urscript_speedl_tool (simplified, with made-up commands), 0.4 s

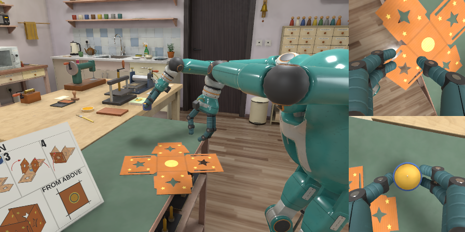R -130 338 1142, -59 81 -2, 3 5 100, 38, tips 0 -28 145, 12 28 147, -12 28 146. L 81 353 813, -28 96 -1, -70 -19 69, 33, tips 0 25 146, 12 -25 147, -12 -25 147. Base. Camera 1319, 0 33 94, 100 0 0

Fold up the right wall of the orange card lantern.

right: speedl(in_tool([-0.080, -0.169, -0.036, 0.35, -0.03, -0.32]), a=5)
right: rq_move(207)
right: set_thumb([0.000, 0.000, 0.000])
right: set_index([0.000, 0.000, 0.000])
right: set_middle([0.000, 0.000, 0.000])
left: speedl(in_tool([0.115, -0.118, 0.053, -0.78, -0.71, -0.29]), a=5)
left: rq_move(215)
left: set_thumb([0.000, -0.017, -0.004])
left: set_index([0.000, 0.017, -0.003])
left: set_middle([0.000, 0.017, -0.002])
set_base([0.000, 0.000, 0.000])
